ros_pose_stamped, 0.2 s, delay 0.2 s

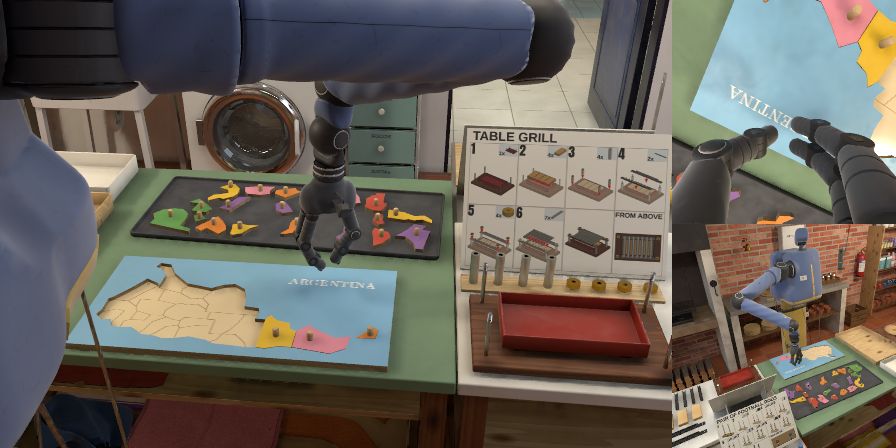R 588 -451 881, -2 4 -100, -38 93 5, 14, tips 0 -19 177, 15 18 178, -15 18 178. Base. Camera -636 -547 1670, 86 5 -50, 5 -100 -2
pose: {position: {x: 0.5878, y: -0.4511, z: 0.8810}, orientation: {x: 0.191, y: -0.981, z: -0.022, w: 0.006}}
gripper: {position: 0.0140}
thumb: {thumb_x: 0.0000, thumb_y: -0.0189, thumb_z: 0.1770}
index: {index_x: 0.0152, index_y: 0.0175, index_z: 0.1778}
middle: {middle_x: -0.0152, middle_y: 0.0177, middle_z: 0.1783}
base: {forward: 0.0000, left: 0.0000, turn_left: 0.000}

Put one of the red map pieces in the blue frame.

pose: {position: {x: 0.6874, y: -0.5057, z: 0.8813}, orientation: {x: 0.209, y: -0.978, z: -0.017, w: 0.001}}
thumb: {thumb_x: 0.0000, thumb_y: -0.0189, thumb_z: 0.1771}
index: {index_x: 0.0152, index_y: 0.0177, index_z: 0.1778}
middle: {middle_x: -0.0152, middle_y: 0.0176, middle_z: 0.1784}
